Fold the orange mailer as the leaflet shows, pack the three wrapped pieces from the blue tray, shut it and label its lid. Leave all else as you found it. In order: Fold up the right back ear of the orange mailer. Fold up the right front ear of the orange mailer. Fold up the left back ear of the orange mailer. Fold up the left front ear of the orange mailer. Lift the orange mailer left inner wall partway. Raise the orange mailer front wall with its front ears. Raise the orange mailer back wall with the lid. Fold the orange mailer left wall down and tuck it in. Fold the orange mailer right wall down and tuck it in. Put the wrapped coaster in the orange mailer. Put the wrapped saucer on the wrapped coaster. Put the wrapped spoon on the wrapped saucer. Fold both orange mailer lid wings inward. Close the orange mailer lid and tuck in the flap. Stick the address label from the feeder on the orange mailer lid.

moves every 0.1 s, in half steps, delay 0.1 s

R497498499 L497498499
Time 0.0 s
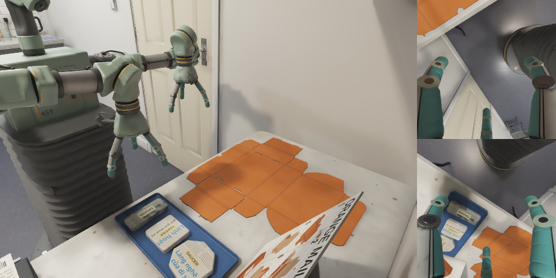C529 R450602402500600500565500576142t500418647i571541647m429541647e394537358 L479593487500600500435500424142t500582647i571459647m429459647e474561551

hold
hold
hold
L496496501
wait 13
R496494501t500501500i499500500m501500500 L497496499t500499500i499500500m501500500
R496484501t500509500i492496500m508496500 L497484499t500491500i492505500m508505500
R496472501t500512500i490494500m510494500 L497472499t500488500i490506500m510506500
R498472501t500511500i491494500m509494500 L497472499t500489500i490506500m510506500
Rt500507499i491495499m509495499 Lt500496501i496502501m504502501
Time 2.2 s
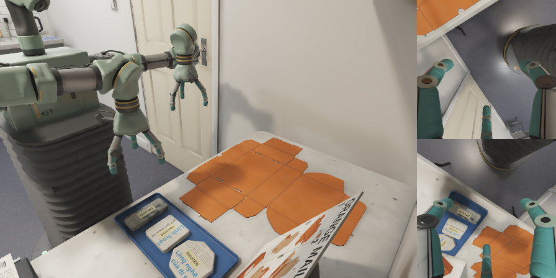C529 R449600402500600500565500576127t500429647i562536647m438536647e394536359 L479591487500600500435500424127t500572647i562464647m438464647e474560551

Rt500506500i491495500m509495500 Lt500485502i477513502m523513502
Rt500505500i491495500m509495500 Lt500501499i498501499m502501499
Rt500506500i490494500m510494500 Lt500502498
Rt500507500i490494500m510494500 Lt500505498
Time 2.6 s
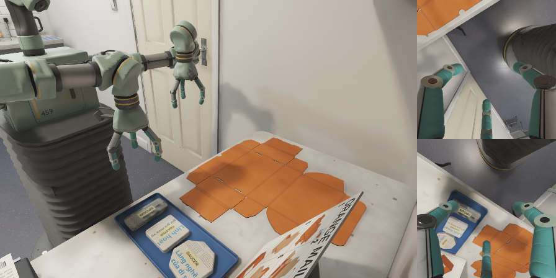C529 R450599402500600500565500576105t500436647i551530647m449530647e394535359 L479589487500600500435500424106t500565648i551471648m449471648e475559550

Rt500508500i490494500m510494500
Rt500508500i490494497m510494497 Li502499500m498499500
R496496500t500508500i490494493m510494493 L496496500
R493496498t500508500i490494489m510494489 L494494500
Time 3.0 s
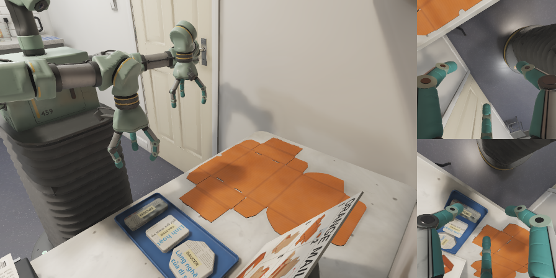C529 R450599402500600500565500576078t500446647i538522645m462522645e394535359 L479589487500600500435500424117t500567646i558467646m442467646e475559550

Rt500509499i490494489m510494489
Rt500512493i496498494m504498494
Rt500512490i496498497m504498497
Rt500512488
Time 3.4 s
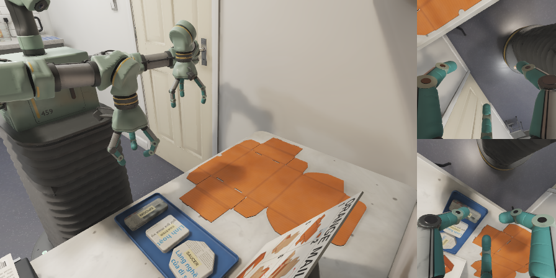C529 R449599402500600500565500576054t500460643i528516634m472516634e394535359 L478589487500600500435500424118t500567646i558466647m442466647e475559550

Rt500510495i496498497m504498497
Rt500511498i484491491m516491491
Rt500498501i501500500m499500500
R498494501t500498497i504502502m496502502 L497496499
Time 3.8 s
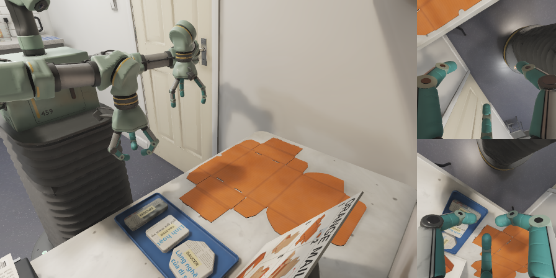C529 R449599402500600500565500576030t500473635i518511629m482511629e394535359 L478589487500600500435500424118t500567646i558466647m442466647e475559550

R498488501t500496499e503494501 L497488499e500488500
R498476501t500500498e503482501 L497476499e500476500
R498462501e503468501 L497460499e500460500
R496448500t500501499e503454501 L498446501e501450497
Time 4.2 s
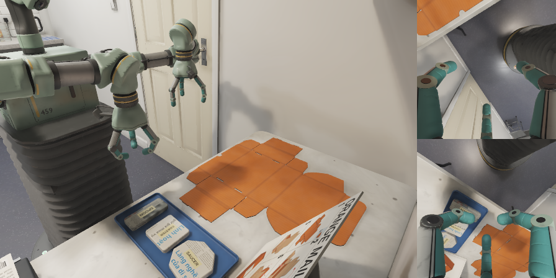C529 R449597402500600500565500576043t500470633i525514632m475514632e394534359 L479587487500600500435500424118t500567646i558466647m442466647e475558550

R496434500e501442502 L496434501e503442497
R496426500e501436502 L498426501e502438495
R497426499e501436504 L497426499e502436495
R498434501e503442503 L497434499e503440497
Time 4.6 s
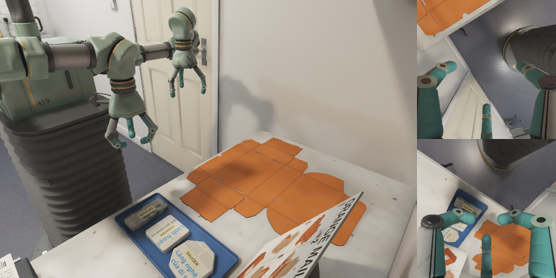C529 R449587402500600500565500576043t500470632i525515632m475515632e393525359 L479578487500600500435500424118t500567646i558466647m442466647e475550550

R498436501e503442503 L496436500e501440497
R498438501e503442501 L496438500e501440497
R497438499e503442501 L497436499e501440497
R496438500e503444501 L497438499e501440497
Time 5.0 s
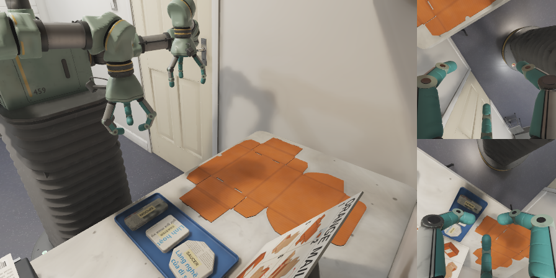C529 R449577402500600500565500576043t500470632i525515632m475515632e393515359 L478568487500600500435500424118t500567646i558466647m442466647e475540550

R496438500e503446501 L497438499e501442497
R496440500e503446501 L496440500e502444499
R497440499e503444501 L496438501e502442499
R497440499e503444501 L496440501e500442500
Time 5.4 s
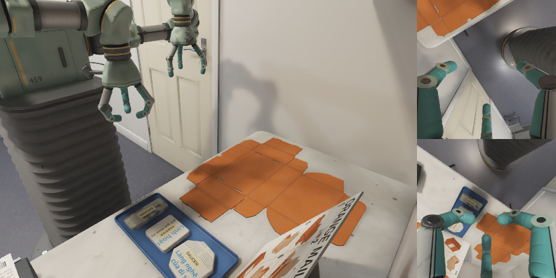C529 R449568402500600500565500576043t500470632i525515632m475515632e393506359 L478559487500600500435500424118t500567646i558466647m442466647e475531550

R497440499e503444501 L498438501e500442500
R496438501e503446501 L497438499e501442497
R496442501e504448500 L497442499e501444497
R496452501e504454500 L496452500e500448500
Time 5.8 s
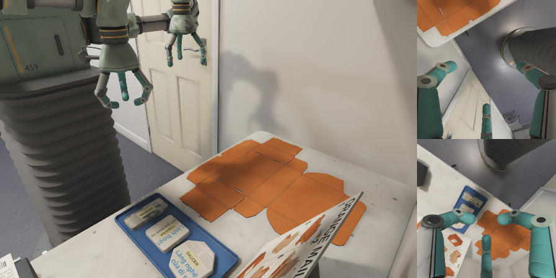C529 R449559402500600500565500576043t500470632i525515632m475515632e393497359 L479550487500600500435500424118t500567646i558466647m442466647e475522550

R497466499e504468500 L496466500e499462503
hold
hold
hold
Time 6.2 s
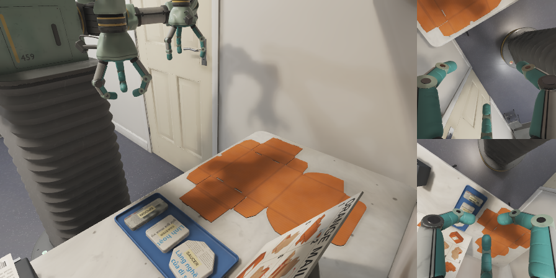C529 R449555402500600500565500576043t500470632i525515632m475515632e394491359 L478545487500600500435500424118t500567646i558466647m442466647e475515551

hold
R496496501
R498500501
R500506500501498497500
R503516497505496496500e506542489
R509526495507494495500e506564483
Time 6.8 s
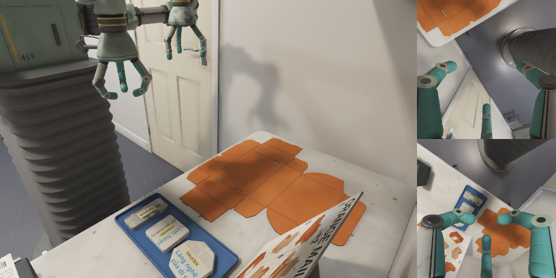C529 R449555402500600500564500576043t500470632i525515632m475515632e394491359 L478545487500600500435500424118t500567646i558466647m442466647e475515551

R512538491509494495500e504586477
R515548488510494492500e505602479
R515558483511496489500e497618475
R515566477511498489500e489630476
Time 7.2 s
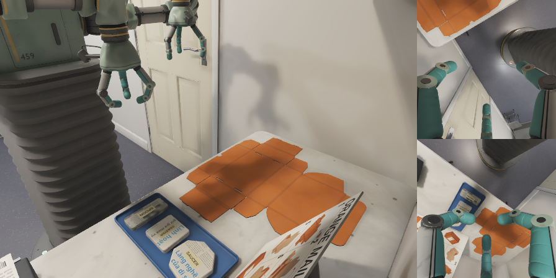C529 R452560401503600504562495578043t500470632i525515632m475515632e394502355 L478545487500600500435500424118t500567646i558466647m442466647e475514551

R513576467513500489500e484642480
R510584460511504489500e472650483
R504592449509508490500e463656488
R497600441507514491500e455656496
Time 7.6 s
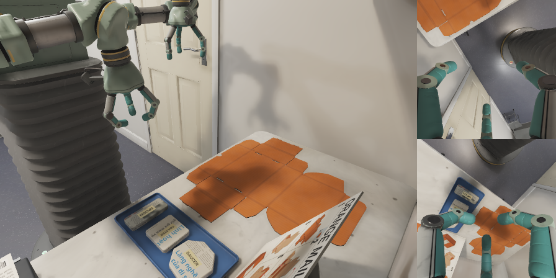C529 R454571397508599510561487578043t500470632i525515632m475515632e392522352 L478545487500600500435500424118t500567646i558466647m442466647e475515551

R488606436504518494500e448652503
R478610431503520497500e442646510
R467610431500522500500e439634515
R459608432498522501500e436624518
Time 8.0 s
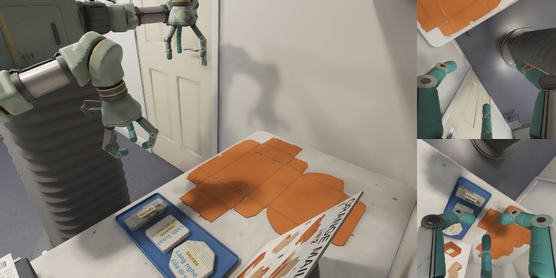C529 R454587388513598513566482573043t500470632i525515632m475515632e384545351 L478545487500600500435500424118t500567646i558466647m442466647e475514551

R454600436497520503500e439606519
R452590443497518503500e443590520
R453576452496516506500e451570519
R460560462496514506500e462554517
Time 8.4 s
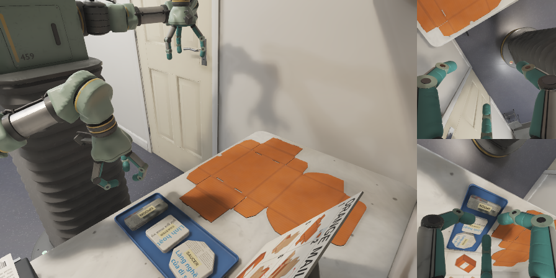C529 R448604378513599511574483565043t500470632i525515632m475515632e374563354 L478545487500600500435500424118t500567646i558466647m442466647e474515551

R469540475e475536512
R480522486e486522508
R489508494
hold
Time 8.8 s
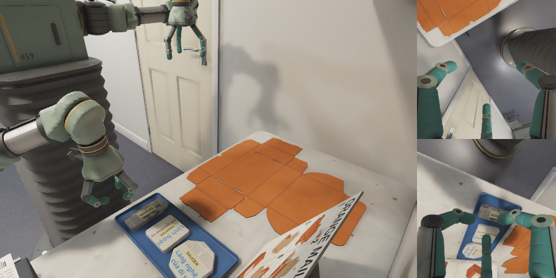C529 R443612373511599509578486561043t500470632i525515632m475515632e369570355 L478545487500600500435500424118t500567646i558466647m442466647e474515551

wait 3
L497498499
L497500497500502500500
L496502495498504501500
L495504491497506503500
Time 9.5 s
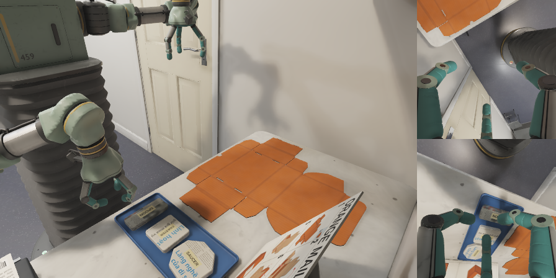C529 R442612373510599509578486561043t500470632i525515632m475515632e369570356 L479545487500600500435500424118t500567646i558466647m442466647e475515551

L493508488497506503500
L492510484495508504500
L490514480494510507500
L489516476492512507500
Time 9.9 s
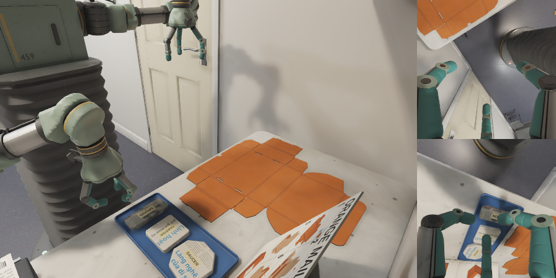C529 R442612373510599509578486561043t500470632i525515632m475515632e369570356 L478546485498600499433498426118t500567646i558466647m442466647e475516550

L487520473490514508500e505510492
L485522467489514511500e506510489
L481524462487516511500e506510489
L477526457484516515500e506514489
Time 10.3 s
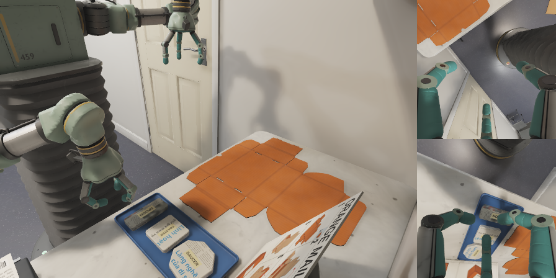C529 R442612373510599509578486561043t500470632i525515632m475515632e369570356 L477549481493600494428491431118t500567646i558467647m442467647e476517549

L471526453481516518500e505516492
L467528448477514519500
L461526444476514522500
L457526439473512525500
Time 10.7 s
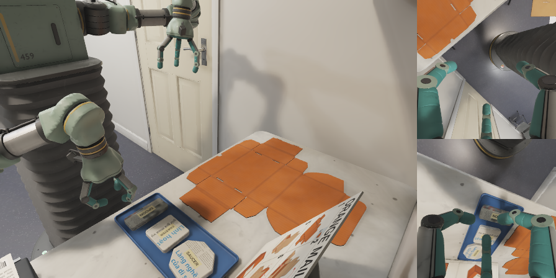C529 R442612373510599509578486561043t500470632i525515632m475515632e369570356 L473554474484598487424479439118t500567646i558467647m442467647e476519548

L451522435470510529500e506528487
L447518430467506532500e504528488
L442514428466502535500e503528490
R497496499 L441508424464498540500e502532489
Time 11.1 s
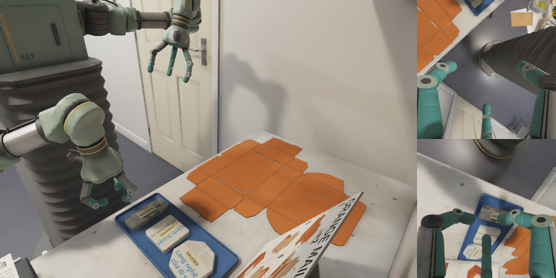C529 R442612373510599509578486561043t500470632i525515632m475515632e369570356 L466558464469592474425460448118t500567646i558467647m442467647e477523546

L439502421463494544500e502536489
L440494418462490547500e501538491
L444486417461484549500e499538492
L452480416463478553500e498538494
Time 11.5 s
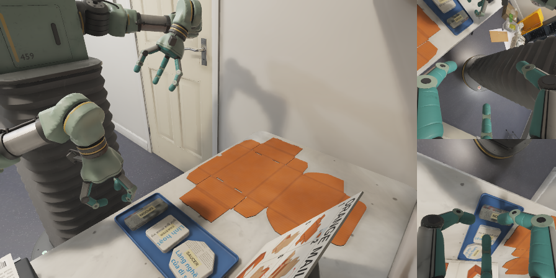C529 R442612373510599509578486561043t500470632i525515632m475515632e369570356 L456559452451577458437436456118t500567646i558467647m442467647e477528545

L463474416464470557500e496540491
L476470417465464561500e493544494
L490468418469458564500e492546495
L506470421471452565500e490548495
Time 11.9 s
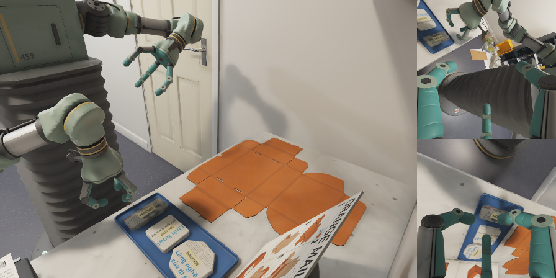C529 R442612373510599509578486561043t500470632i525515632m475515632e369570356 L450555439439550438465414464118t500567646i558467647m442467647e477534544

L524474424477446567500e488548496
L545482427479442568500e487548499
L564490432484438569500e486548497
L581502439487434567500e485548495
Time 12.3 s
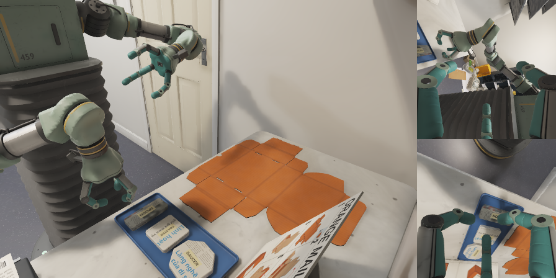C529 R442612373510599509578486561043t500470632i525515632m475515632e369570356 L452550426446520418506404472118t500567646i558467647m442467647e475541544

L595514446494430567500e484550493
L609526454497428565500e486548491
L617538463500426562500e488548485
L623548470503426559500
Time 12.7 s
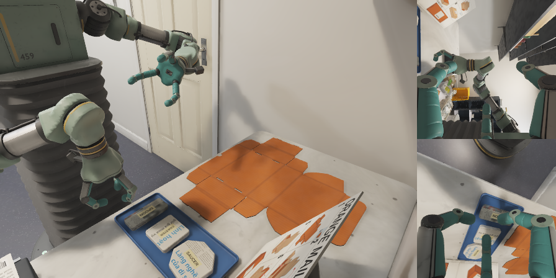C529 R442612373510599509578486561043t500470632i525515632m475515632e369570356 L467551416474501403547413487118t500567646i558467647m442467647e473548543

L624558476508428555500
L619564482514430553500e498542467
L611572487517432549500
L598580492522436547500e502538454
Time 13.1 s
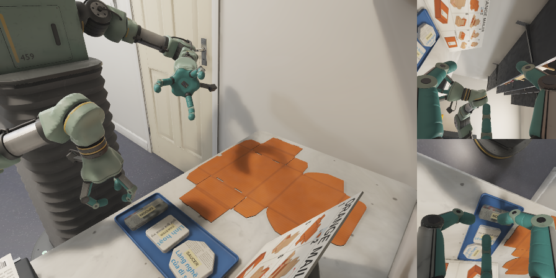C529 R442612373510599509578486561043t500470632i525515632m475515632e369570356 L487559412512502401572431507118t500567646i558467647m442467647e471554540

L582588496528442545500e504534449
L564590499534448545500e507530446
L546594504538456543500e508528443
L526598505544462541500e507528441
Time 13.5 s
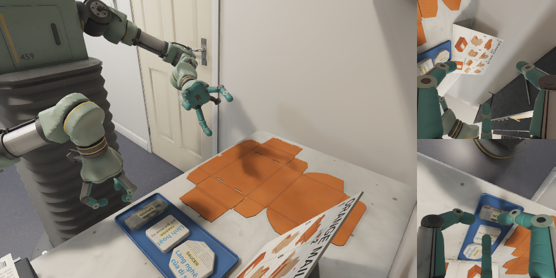C529 R442612373510599509578486561043t500470632i525515632m475515632e369570356 L503572411540521411582449525118t500567646i558467647m442467647e471560534

L507598508546470540500e507524441
L489596511549476539500e507522440
L475592514551484538500e507520440
L462584517552490536500e505520440
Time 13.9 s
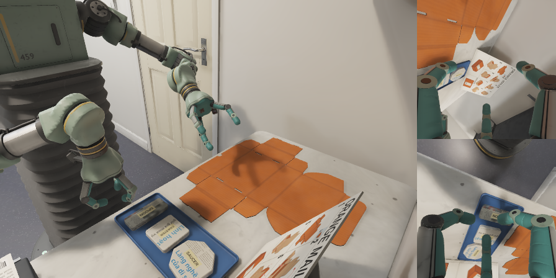C529 R442612373510599509578486561043t500470632i525515632m475515632e369570356 L506589412547549427587461530118t500567646i558467647m442467647e472564526

L451576519552496534500e506518442
L441566520551502532500e504516443
L437556520550508530500e504512443
L435546521549512528500e502510445
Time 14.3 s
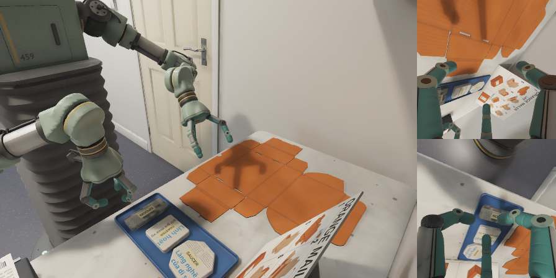C529 R442612373510599509578486561043t500470632i525515632m475515632e369570356 L500602416538574445592470524118t500567646i558467647m442467647e473567518

L433538522546516525500e502510445
L436528523545520521500e501508448
L438520522541524518500e500508451
L441514520539526517500e501506452
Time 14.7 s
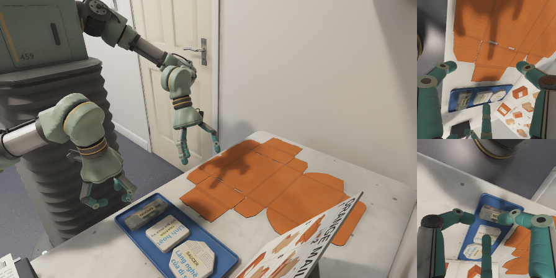C529 R442612373510599509578486561043t500470632i525515632m475515632e369570356 L490610419523590464597479511118t500567646i558467647m442467647e473568510

L447508518534528517500e500506455
L450504515531528514500e500506455
L456498515528528513500e499504460
L460496513525528510500e497504460
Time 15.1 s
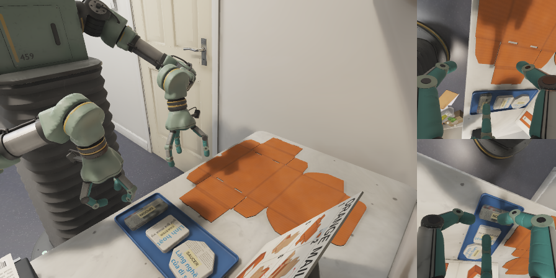C529 R442612373510599509578486561043t500470632i525515632m475515632e369570356 L481612423511597479599487494118t500567646i558467647m442467647e473569504

L466494511523526508500e499502464
L471492509520526507500e498502467
L475492508517524506500e499502468
L479492506513522506500e498502473
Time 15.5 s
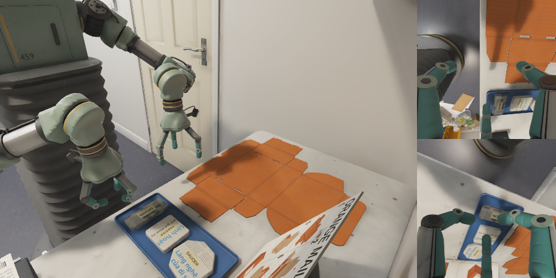C529 R442612373511599509578486561043t500470632i525515632m475515632e369570356 L476612425504599491597494478118t500567646i558467647m442467647e473570499

L480492503510520505500e497502475
L484492504510516505500e498500479
L488492502508514503500e499500481
L490492502507510502500e498500484
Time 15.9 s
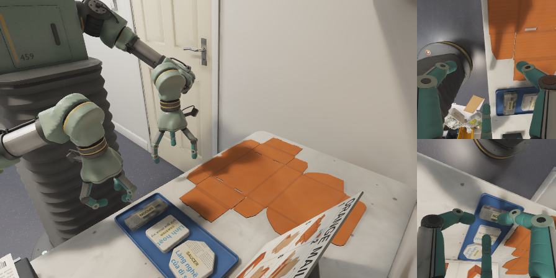C529 R442612373510599509578486561043t500470632i525515632m475515632e369570356 L473611426501600497594498467118t500567646i558467647m442467647e472570496

L492494501504508500500
hold
hold
L498498501500502500500
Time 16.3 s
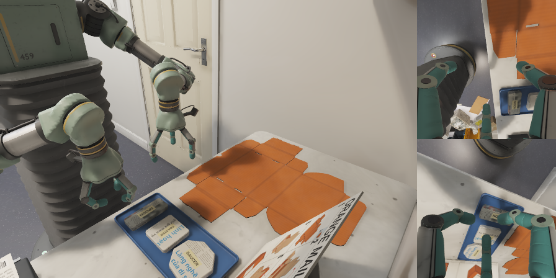C529 R442612373511599509578486561043t500470632i525515632m475515632e369570356 L472611426500600500593500463118t500567646i558467647m442467647e472569494

hold
L498496501
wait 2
B501501500
B506505502
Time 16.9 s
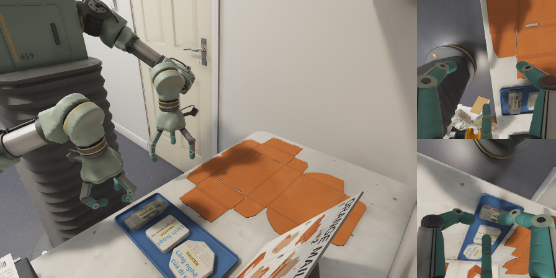C529 R442612373510599509578486561043t500470632i525515632m475515632e369570356 L472611426500600500592500462118t500567646i558467647m442467647e472569494

L498498501 B515511506
B525519510
B534526512
B541533515
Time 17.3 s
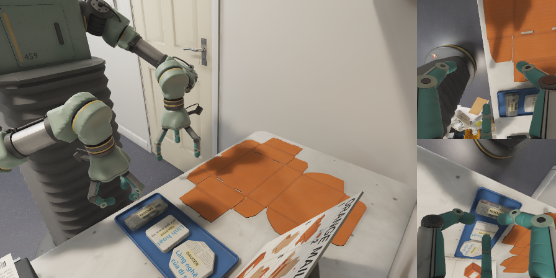C529 R449612373511599509577486562043t500470632i525515632m475515632e377570356 L478610427500600500593500463118t500567646i558467647m442467647e479570495

B546537517
B550540519
B552540519
B551540519
